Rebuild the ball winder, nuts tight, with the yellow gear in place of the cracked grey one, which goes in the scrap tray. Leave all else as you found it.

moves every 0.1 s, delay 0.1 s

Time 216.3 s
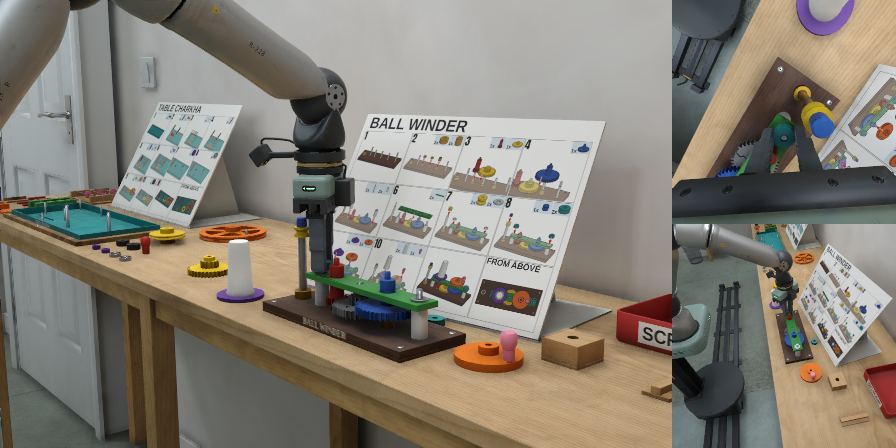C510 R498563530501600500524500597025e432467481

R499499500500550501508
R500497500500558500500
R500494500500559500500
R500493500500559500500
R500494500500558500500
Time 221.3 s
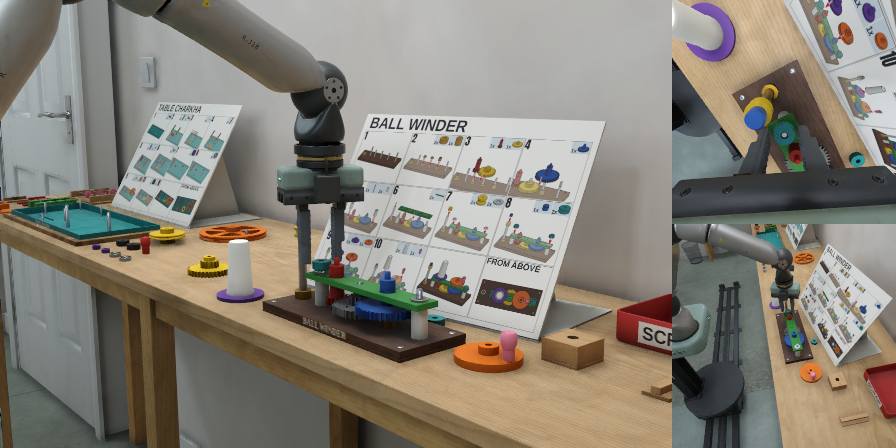C510 R498561531500600500600500505032e428465488

R500499499500558500500
R500500500500558500500
R500500500500558500500
R500500500500558500500
R500500500500558500500
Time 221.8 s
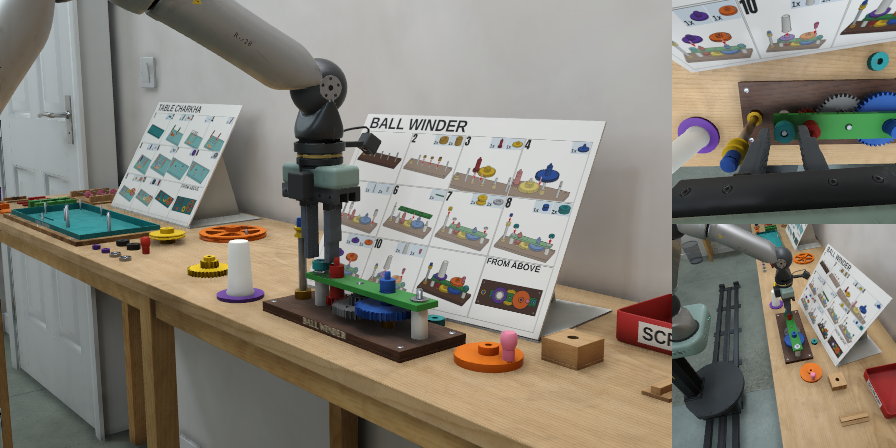C510 R498561531500600500548500412032e424464494

R500500500500558501500
R500500500500558501500
R500502500500558500500
R500504500500558500500
R500506500500558500500
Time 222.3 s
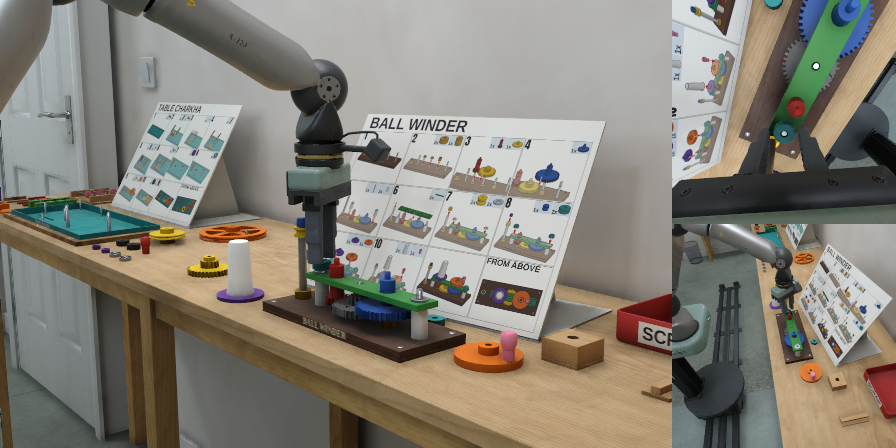C510 R498561531500600500442500418032e422464500

R500507500500558500500
R499505500500558500500
R500502500500550500480
R500500500500508500500
R501499500500464500500
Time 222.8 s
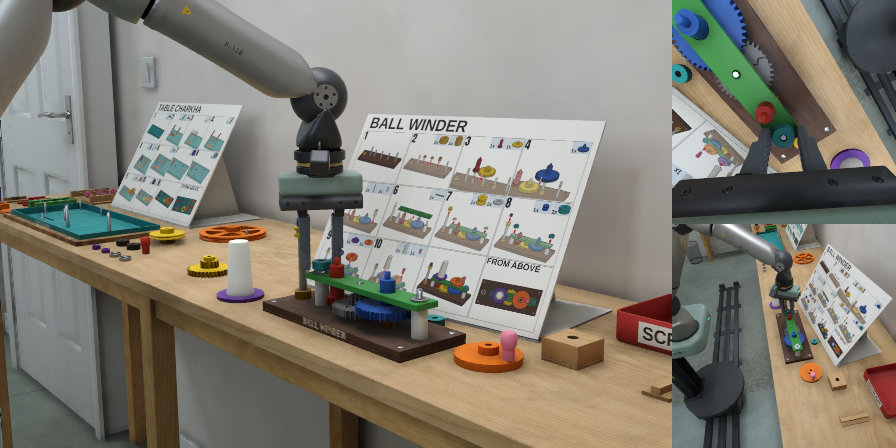C510 R498563531500600500401500484025e420466505

R500499499500445500500
R500499500500442500500
R500499500500442500500
R500499500500441500500
R500499500500441500500e506499485
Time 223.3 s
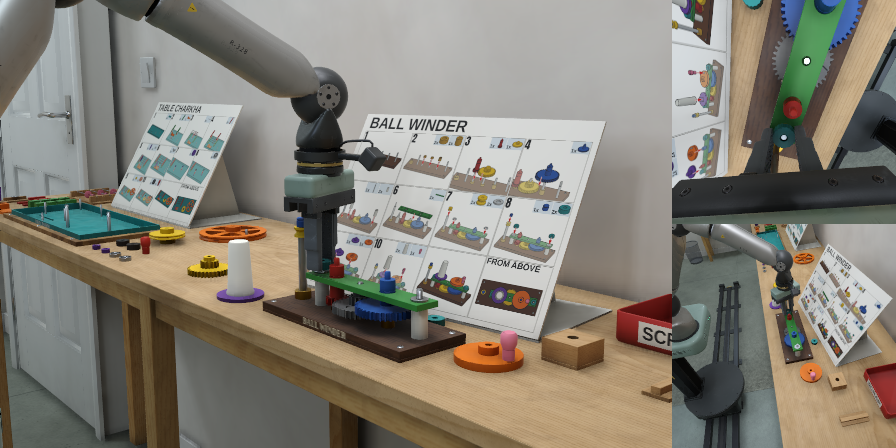C510 R498563531500600500469500405025e423465499

R500499500500442500500
R501499500500442500500
R501499500500442500500
R500499500500442500500
R500499501500442500500
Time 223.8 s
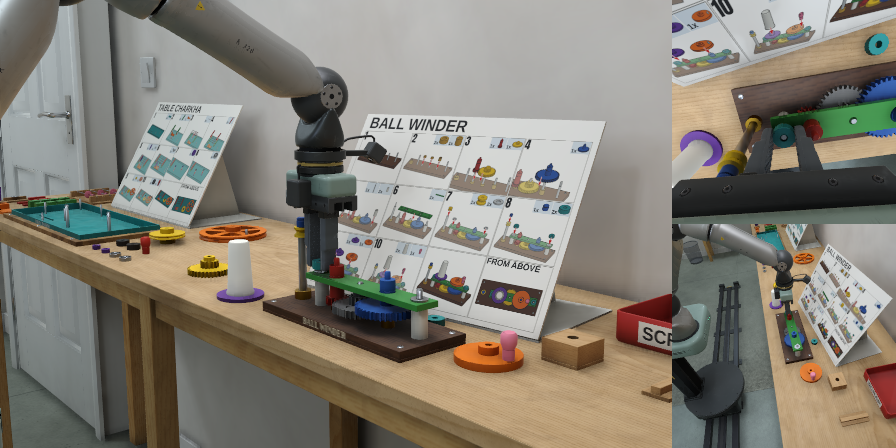C510 R498563530500600500572500431025e426465492

R500499501500442500500
R500499501500442500500
R500499501501442500500
R500499501501442500500
R500499501500442500500
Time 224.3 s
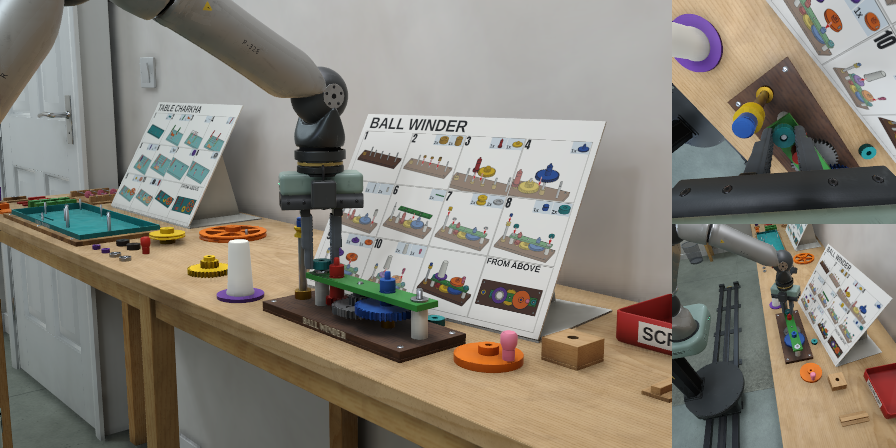C510 R498563530500600500589500545025e429466486

R500499501500441500500
R499499501500442500500
R499499501500446500500
R499499501500467500500
R499499500500489500500
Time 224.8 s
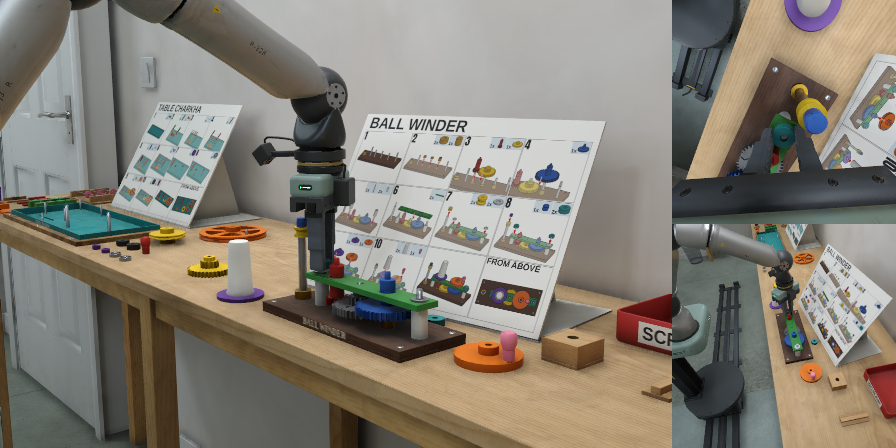C510 R498563530500600500525500597025e433467480

hold
hold
R499499501501525500510
R499499500501550500507
R499497500500558500500
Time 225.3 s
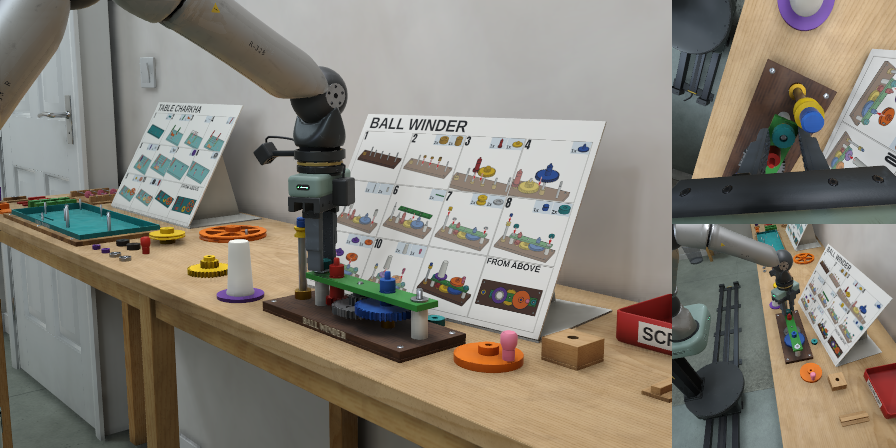C510 R498563531500600500558500582032e431466482

R500495500500559501500
R500494500500558500500
R500495499500558500500
R500497500500558500500
R500500500500558500500
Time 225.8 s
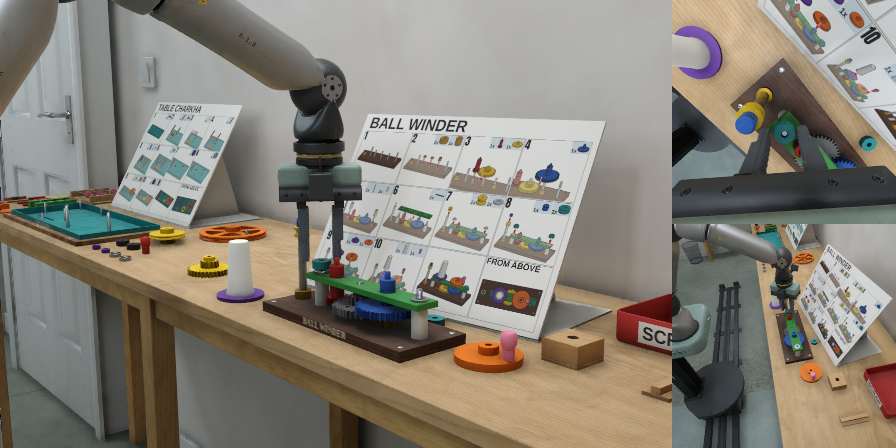C510 R498560530500600500599500483032e426464489

R500500500500558500500e496500508
R500500500500558500500
R500500500500558500500
R500500500500558500500
R500500500500558500500
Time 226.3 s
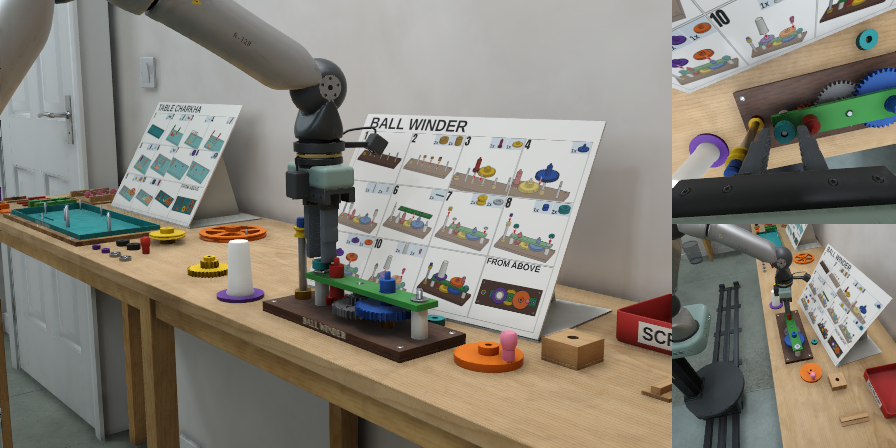C510 R498561531500600500528500404032e424464494

R500500500500558500500
R500502500500558500500
R500504500500558500500
R500506500500558500500
R500506500500558500500
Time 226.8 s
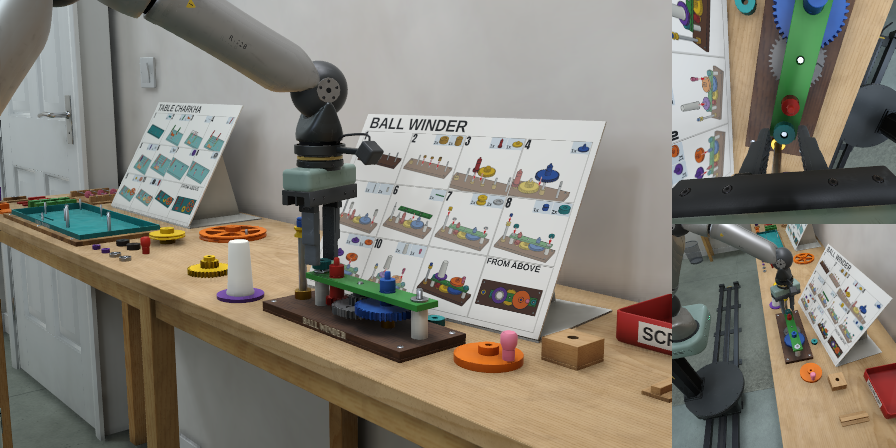C510 R498562531500600500425500433032e421465501

R500504500500558500500
R500501500500550500481
R500500500500508500500
R500500500500464500500
R500500500500445500500
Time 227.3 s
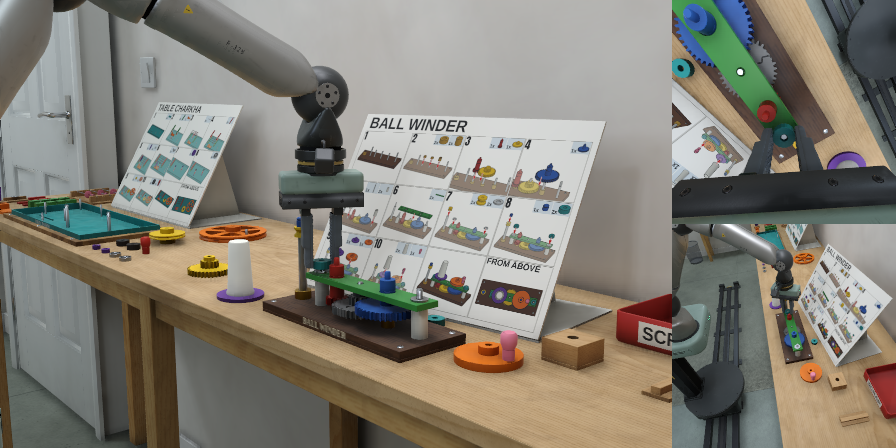C510 R498563531500600500406500465025e421466504

R500500500500442500500
R500500500501442500500
R500500500501442500500
R500500500500442500500
R500500500500442500500
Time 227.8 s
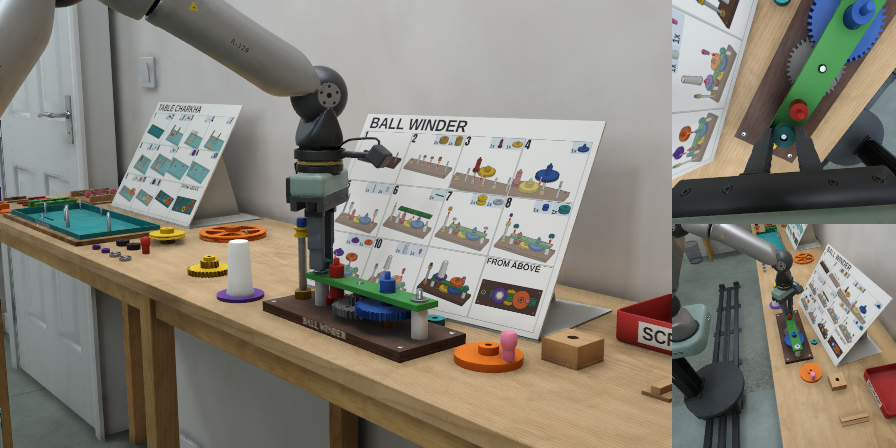C510 R498563530500600500491500400025e423465497

R500500500500442500500
R500500500500442500500
R500500500500442500500
R500500500500442500500e508501485
R500500501500442500500
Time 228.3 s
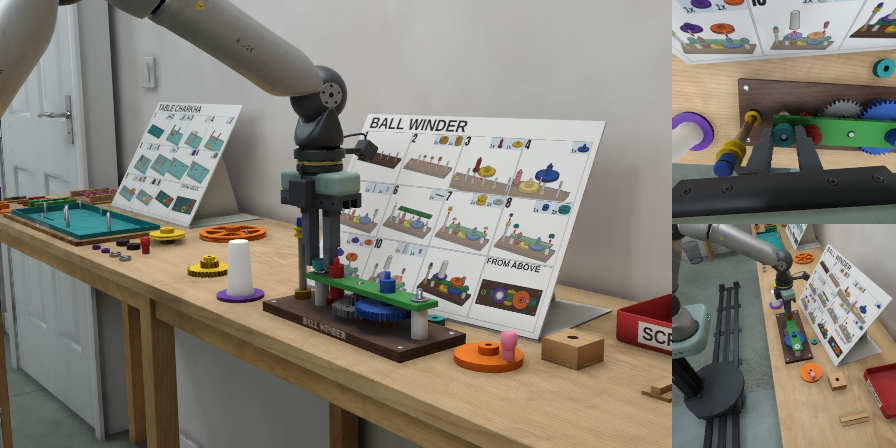C510 R498563530500600500585500448025e427465490

R500500501500441500500
R500500501500441500500
R500500501500442500500
R500500501500442500500
R500500501500442501500
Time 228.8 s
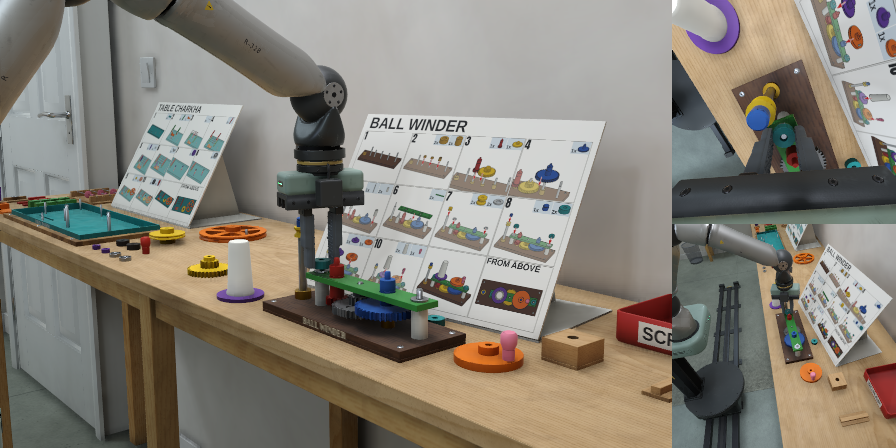C510 R498563530500600500577500564025e430466483

R500500501500442501500
R499500500500446500500
R499500500500467500500
hold
hold
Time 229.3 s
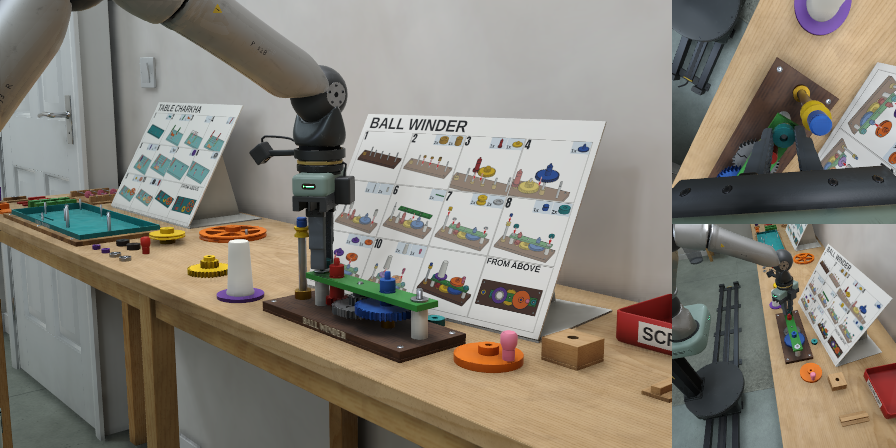C510 R498563530500600500524500597025e433468479

R499500500500500500500
hold
R499500500500504501510
R499500500500524501507
R499500500500545500500
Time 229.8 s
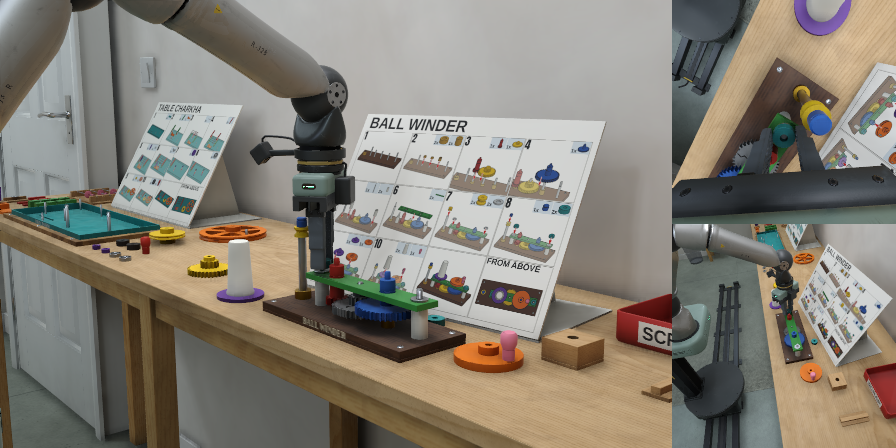C510 R498563530500600500539500592033e433467480

R500498500500554500500
R501495500500556500500
R501494500500555500500
R500495500500555500500
R500497500500555500500
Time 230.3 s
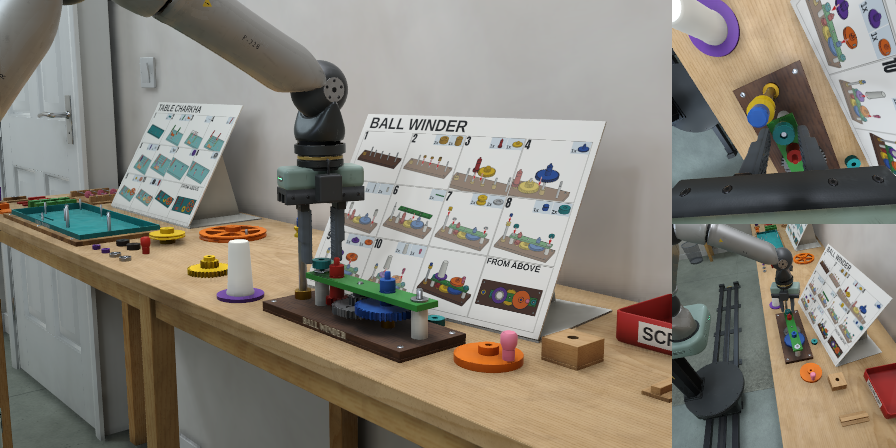C510 R498561530500600500599500512032e428465486

R500499500500555500500
R500500500500555500500
R499500500500554501500
R500500500500555501500
R500500500500555500500
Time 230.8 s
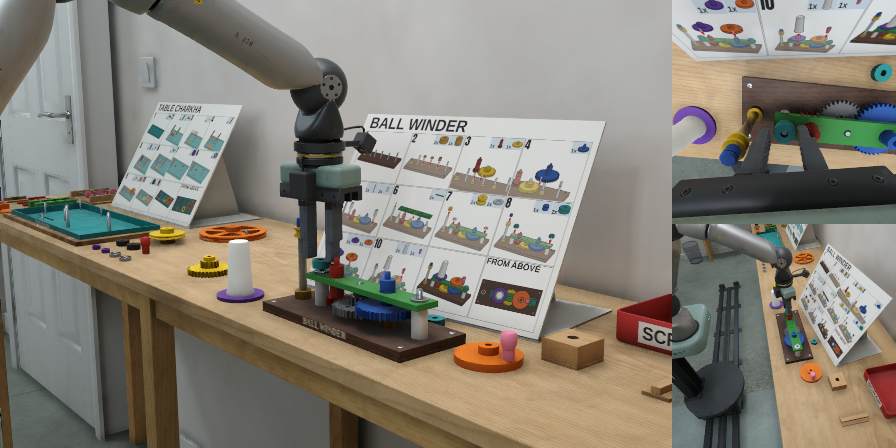C510 R498560530500600500559500419032e425464492

R500500500500555500500
R500500500500555500500
R500501500500554500500
R500502500500554500500
R500504500500555500500
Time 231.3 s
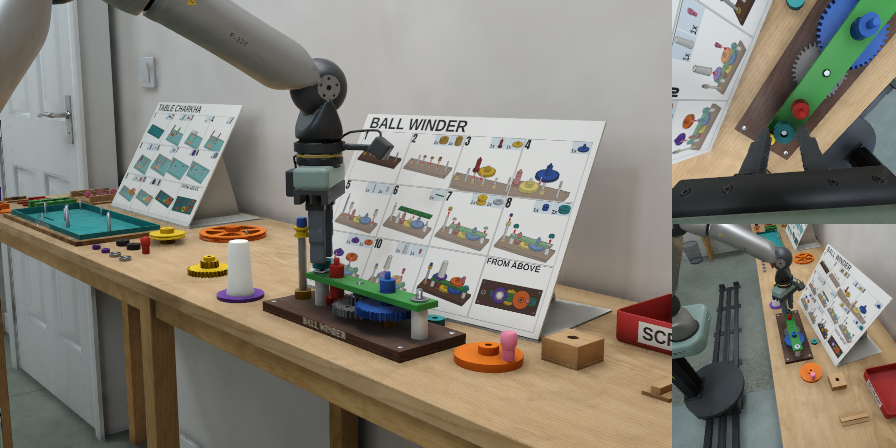C510 R498561531500600500450500414032e422464498

R500505500500555500500e499502509
R500505500500555500500
R500504500500555500500
R500502500500555500500
R500500500500547500481
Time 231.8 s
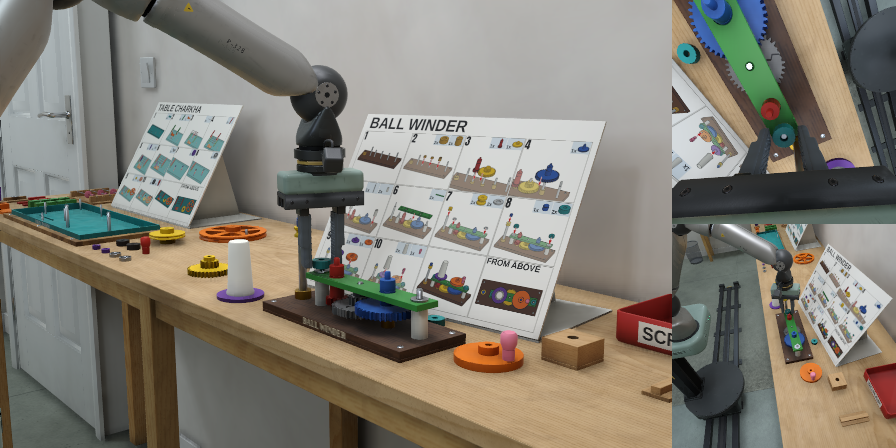C510 R498563531500600500400500492032e420465504

R500500500500507500500
R500500500500464500500
R500500500500445500500
R500500500500442500500
R500500500500443500500
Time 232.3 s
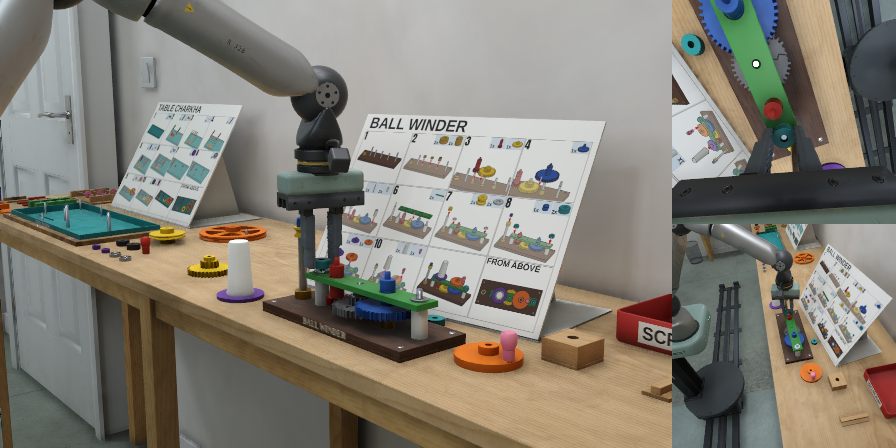C510 R498563530500600500418500442024e422465501

R500500500500443500500
R500500500500443500500
R500500500500443500500
R500500500500443500500
R500500500500443500500
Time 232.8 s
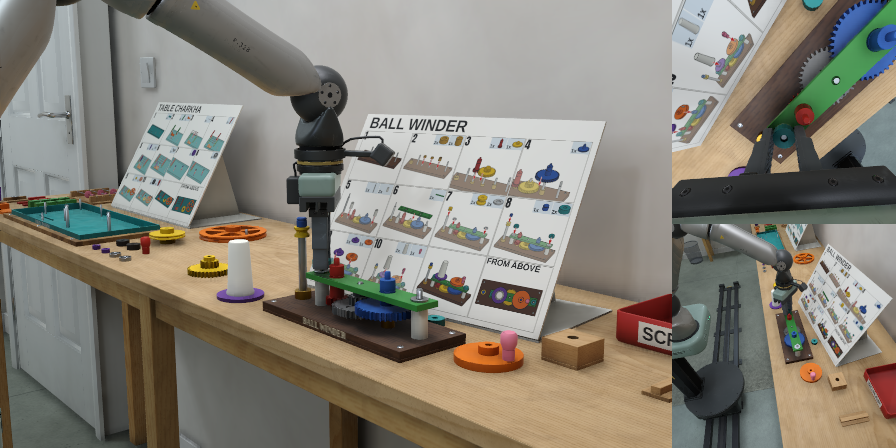C510 R498563530500600500514500401024e424465495

R500500500500443500500
R500500500500443500500
R500500500500443500500
R500500500500443500500
R500500500500443500500
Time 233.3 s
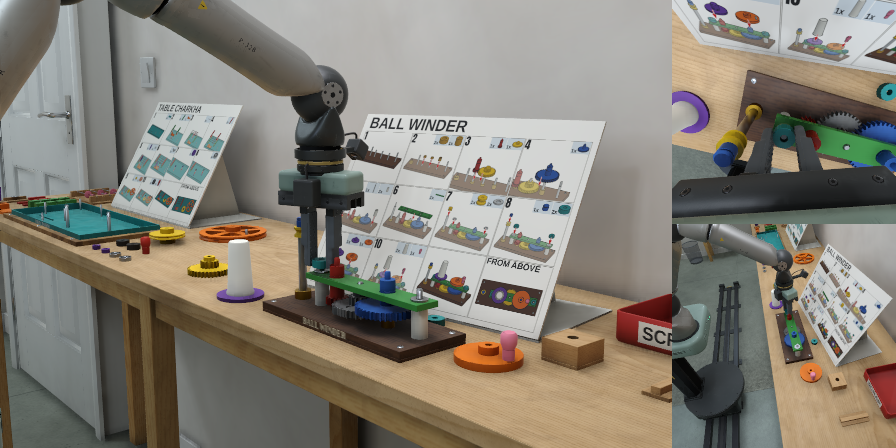C510 R498563531500600500595500467024e427465489

R500500500500443500500e507502486
R500500500500443500500
R500499500500443500500
R500499500500443500500
R500498500500443500500
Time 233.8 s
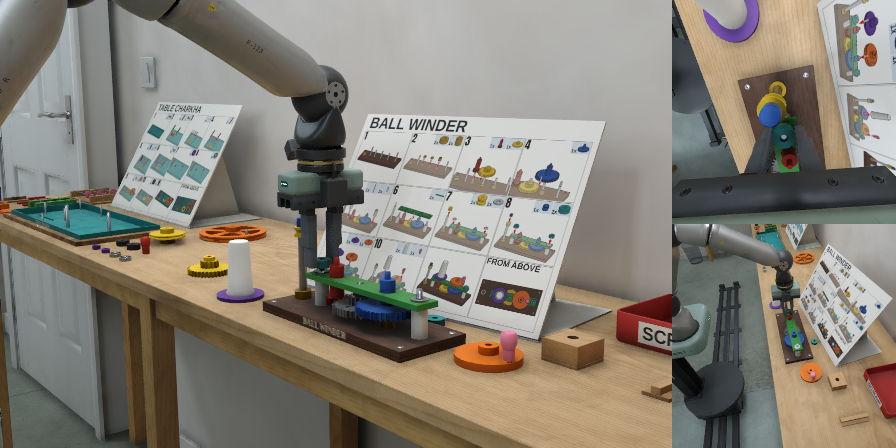C510 R498562531500600500564500577024e431467482

R500499500500443500500
R500498500500447500500
R500499500500467500500
hold
hold
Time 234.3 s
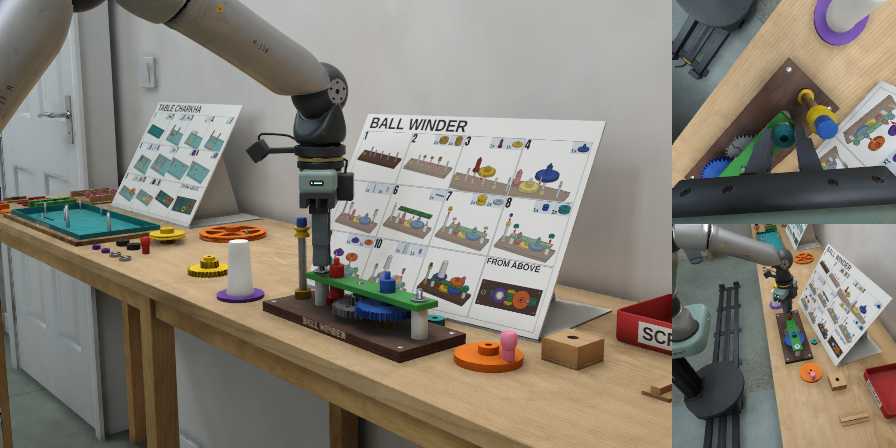C510 R498562531500600500507500600024e434468478

hold
R500491499500501500500
R500482498500504500500
R499480494500514500500
R499483489500526500500
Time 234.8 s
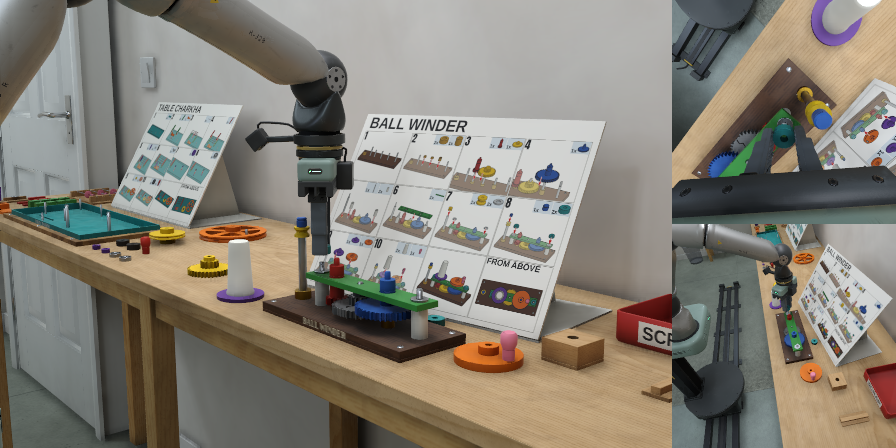C510 R498555529500600500522500597024e431466477

R498490484500536500500
R498497480500543500500
R499504479500546500500
R499508479500547500500
R498511479500548500500
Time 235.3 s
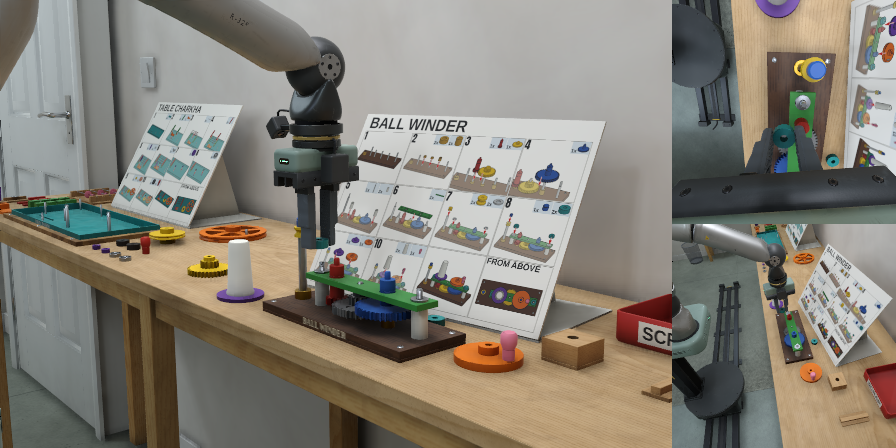C510 R497555519500600500583500555024e424462478

R498512479500548500500
R498514479500547500500
R498516479500547500500
R498520479500547500500
R498525480500546500500e505503500
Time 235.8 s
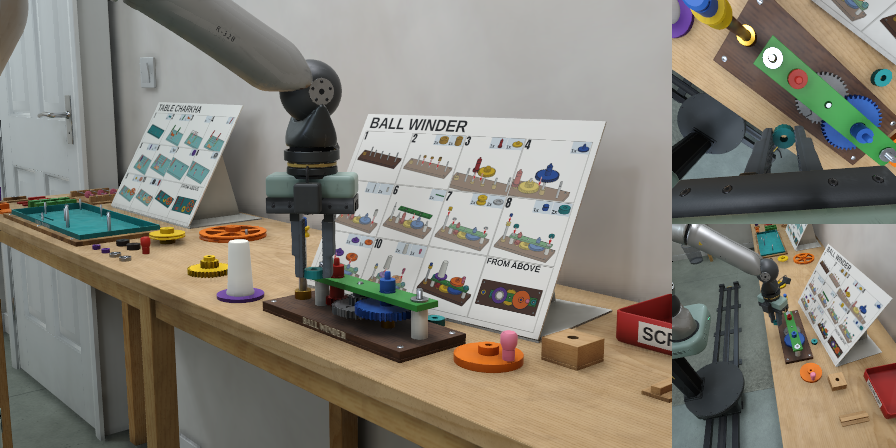C510 R496564507500600500595500467024e422461479

R498531483500539500500
R499535487500529500500
R500529494500516500500
R500518498
R499509499
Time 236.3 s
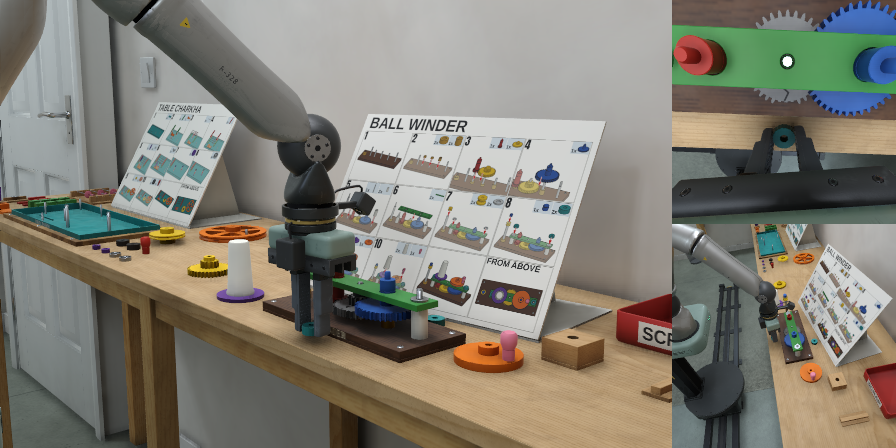C510 R495579501500600500570500429024e427464480

R500503500500500500500
hold
hold
R500500500500500500512
hold
hold
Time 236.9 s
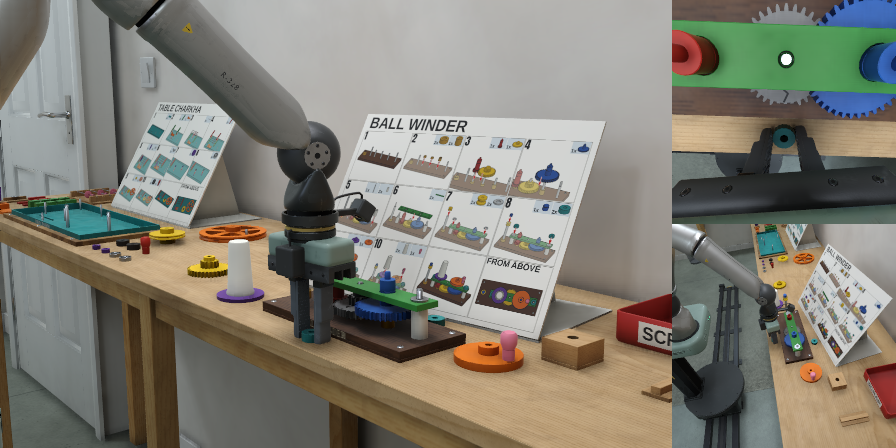C510 R495580501500600500570500429036e428464480

hold
R500494500
R500485500500502500500
R503475501500508500511
R506468504500516500500
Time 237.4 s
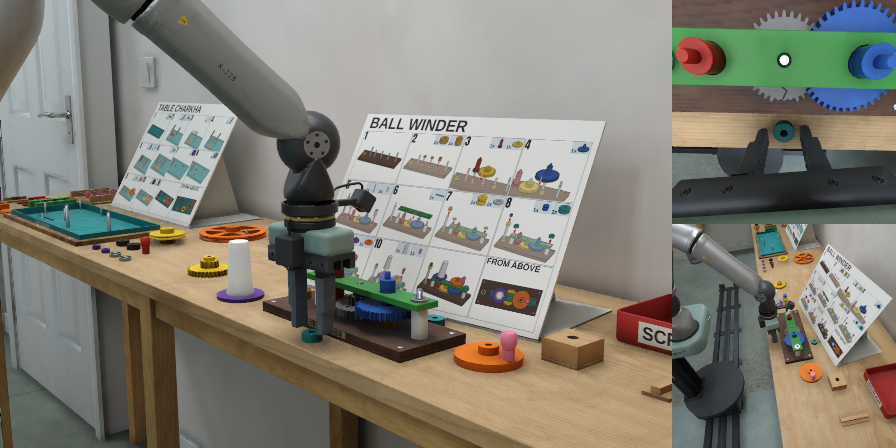C510 R495573501500600500566500425047e425462480

R510469506500525500500
R512476507500534500500
R515484508500540500500
R516490509500542500500
R516494509500543500500
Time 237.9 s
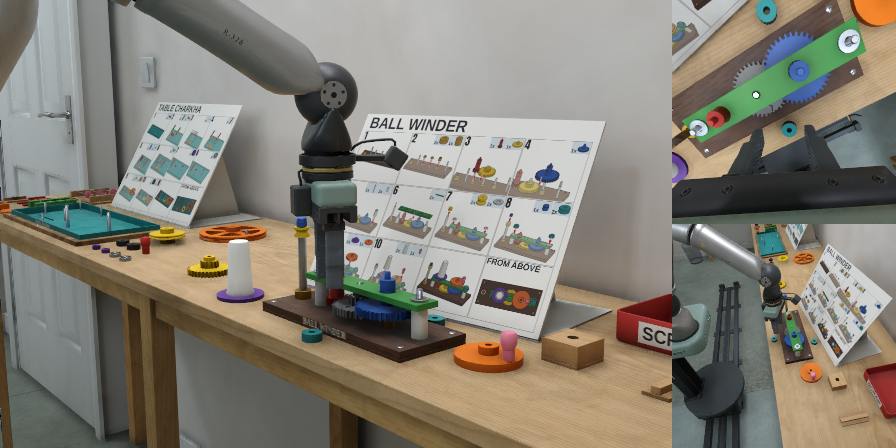C510 R503561505500600500507500400047e424462485

R515497509500544500500
R515499509500543500500
R515501508500542500500
R514503508500538500500
R511505506500530500500
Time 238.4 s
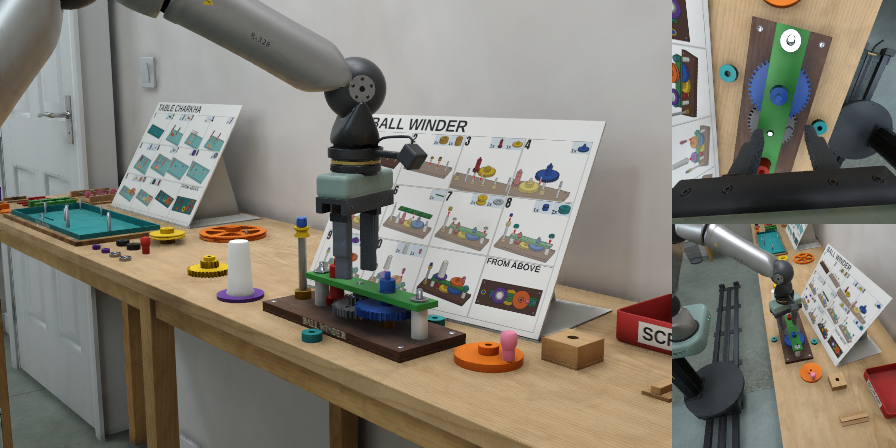C510 R511561510500600500433500426047e429467492

R507510504500519500500
R503514501500508499500
R501513501500502499500
R500506500
R500502500500500500460
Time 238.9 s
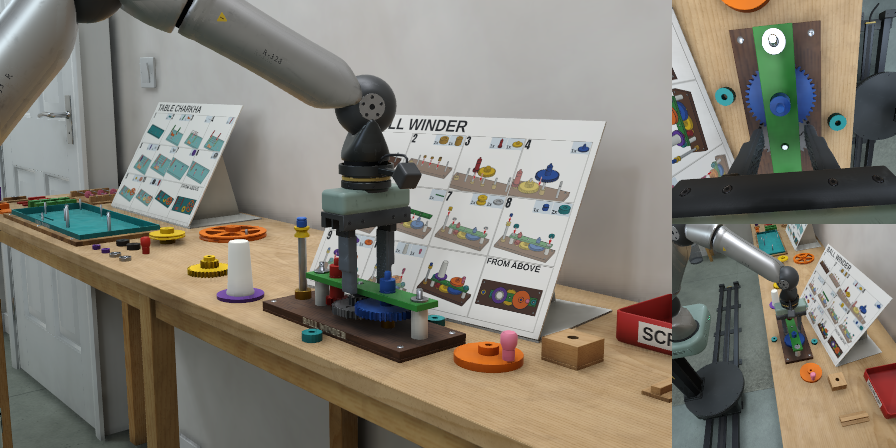C510 R513566511500600500421500439047e432470495

R500501500500500500460
R500500500500500500465
hold
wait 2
R500498500
R500495500
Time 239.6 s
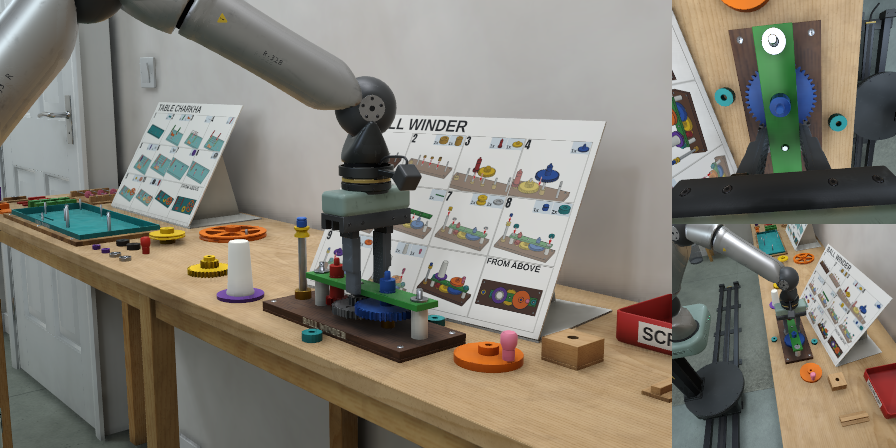C510 R513566511500600500420500439035e432470495

R500493500
R500492500
R500491500
R500491500
R500491500
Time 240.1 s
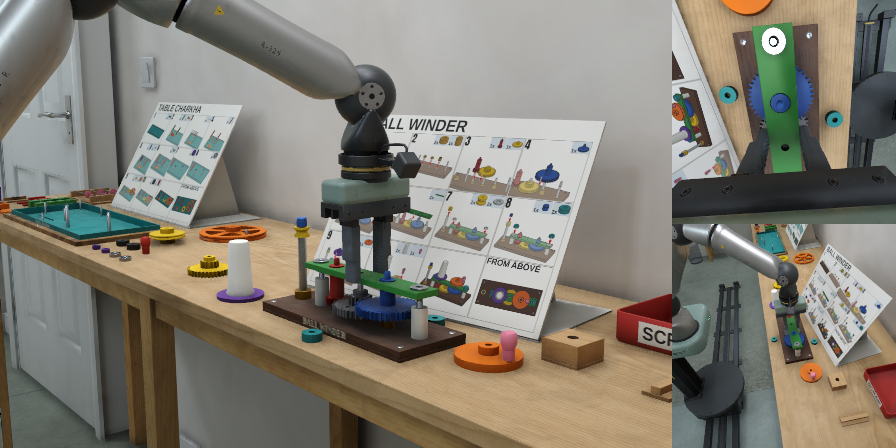C510 R513562511500600500420500439035e431469494

R500490500
R500487500
R500485500
R500489500
hold
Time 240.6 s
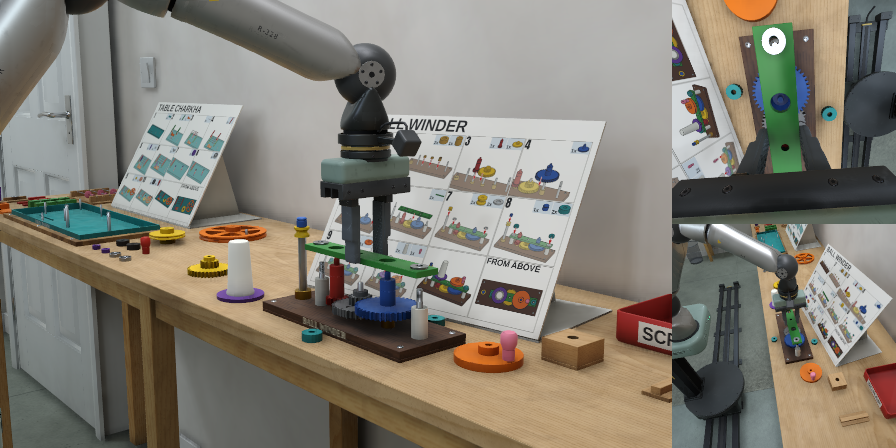C510 R513555511500600500421500439035e429467494

hold
hold
R501496499
R502493497
R505494491
R508497485
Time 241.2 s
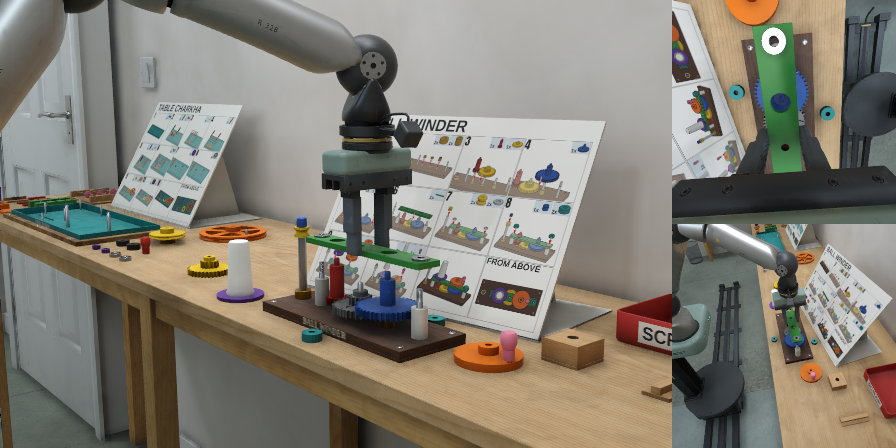C510 R514553509500600500420500439035e429467493

R511499478
R513500474
R515501472
R516502471
R515502471
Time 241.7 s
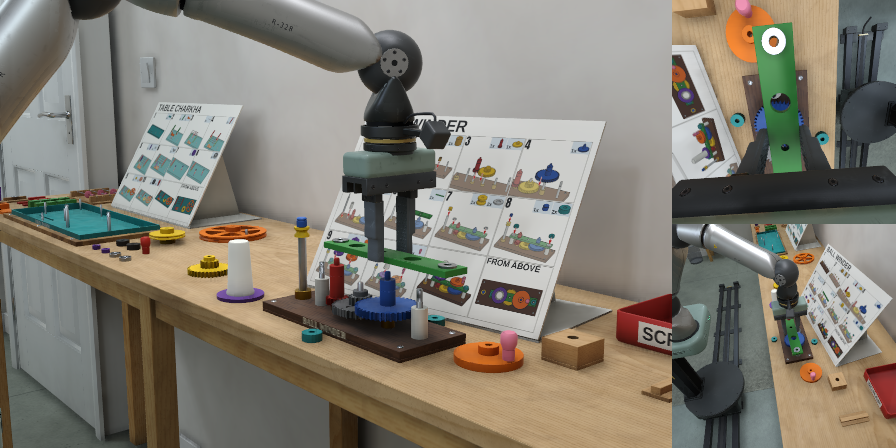C510 R521554495500600500420500439035e434470488

R515501472
R515502472
R515502471e513509485
R515503471
R515503471
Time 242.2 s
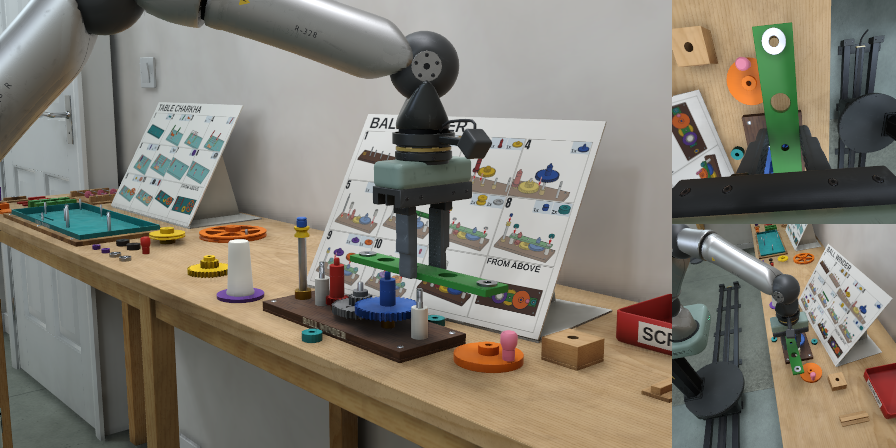C510 R529555479500600500420500439035e441475481

R515506472
R515507472
R515510473
R514513474
R513517476
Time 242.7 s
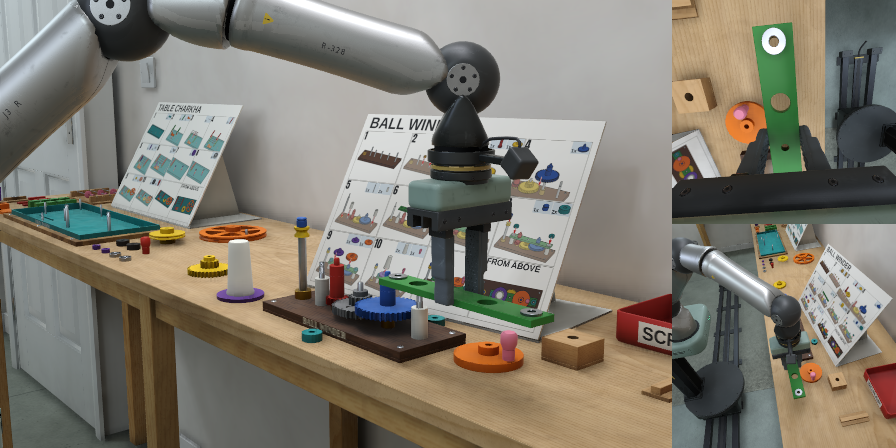C510 R537560463500600500420500439035e450483475

R512520478
R510524482
R507527486
R504527491
R502524496
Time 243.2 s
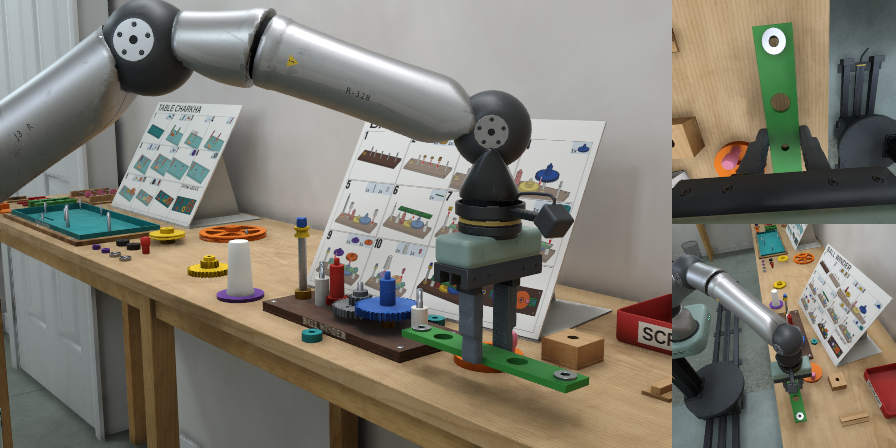C510 R542573454500600500420500439035e456492470

R501519499
R500514499
R500507500
hold
R500500500
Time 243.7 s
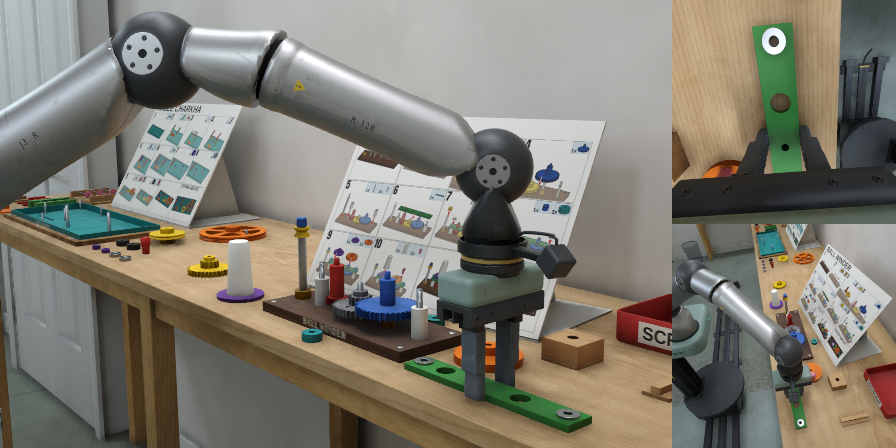C510 R542580454500600500420500439035e457494470

hold
R500500500500500500512
hold
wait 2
R500498500
R499489501
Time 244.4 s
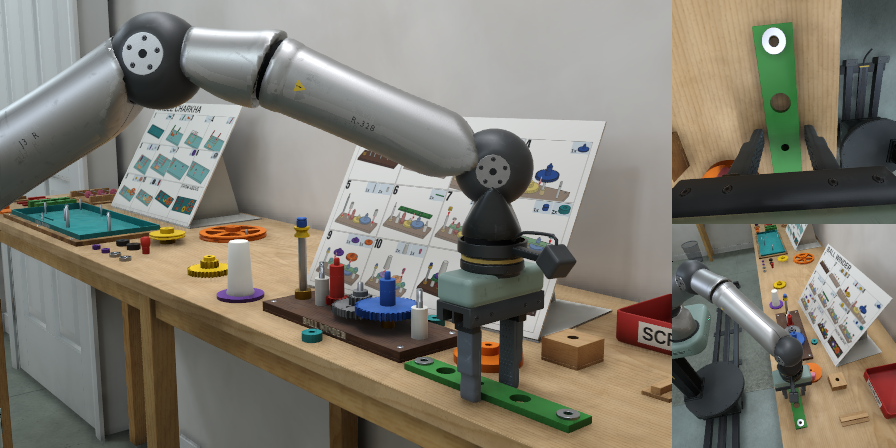C510 R542580454500600500420500439047e457494470

R498479504
R495473512
R490472521500500501487
R484476531
R480481539500500500500
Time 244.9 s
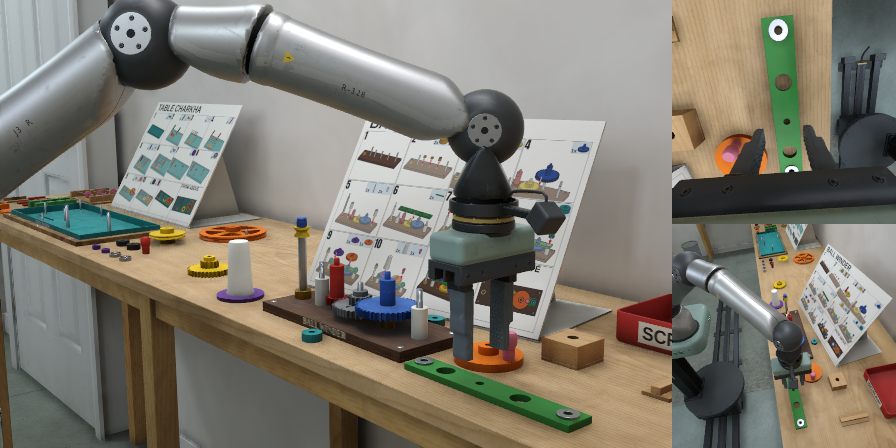C510 R539567461500600500420500439034e451485475

R479483544
R479484544
R478486544
R478487544
R479492544
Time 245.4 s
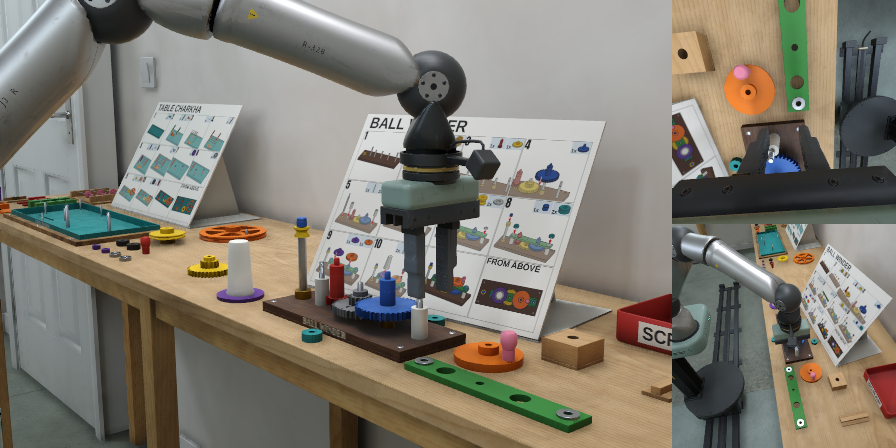C510 R527558485500600500421500439034e439473486

R480500542
R484510532
R490518520
R495521510
R498520504
